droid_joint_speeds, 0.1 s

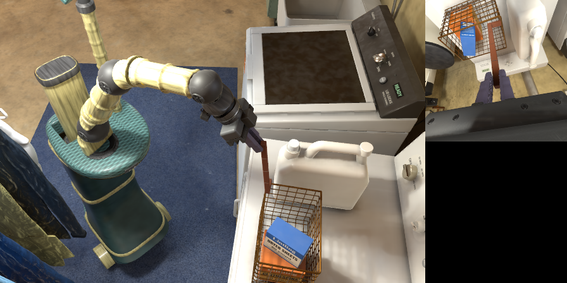R joints -16 25 1 51 12 68 -18, 647 214 1376, 50 35 -79, -55 83 2, 13. Torso joints 694. Camera 1006 -266 2139, -46 41 -79, 67 74 -1

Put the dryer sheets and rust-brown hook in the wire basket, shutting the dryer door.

[0.12, 0.18, 0.07, -0.19, 0.10, -0.03, -0.26, 1.00, 0.000]
